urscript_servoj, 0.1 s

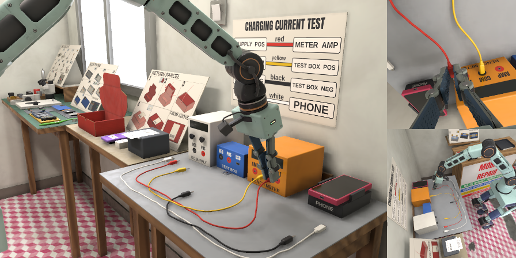R joints 18 42 0 84 9 35 -24, 669 -182 833, 34 -2 -94, 1 100 -2, 10. Torso joints 257. Base. Camera 47 -700 1152, 58 77 -25, 80 -60 -1
servoj([0.3121, 0.7377, -0.0014, 1.4648, 0.1526, 0.6032, -0.4157])
rq_move(237)
set_torso([0.257])
set_base([0.000, 0.000, 0.0000])

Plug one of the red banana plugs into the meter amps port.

servoj([0.2116, 0.7087, -0.0258, 1.5188, 0.1396, 0.5742, -0.3243])
rq_move(244)
set_base([0.000, 0.000, 0.0001])
